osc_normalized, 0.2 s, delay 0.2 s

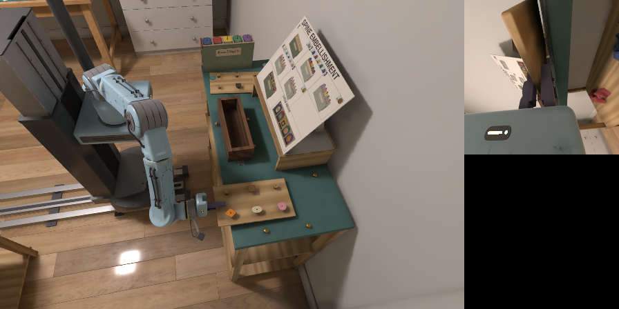R 488 -482 821, 100 8 -5, -5 -1 -100, 7. Base. Camera 459 -832 1670, 8 55 -83, 99 -9 4

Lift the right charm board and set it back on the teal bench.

[0.022, 0.001, 0.183, -0.024, 0.195, 0.000, 0.99, 0.000, 0.000, 0.000]
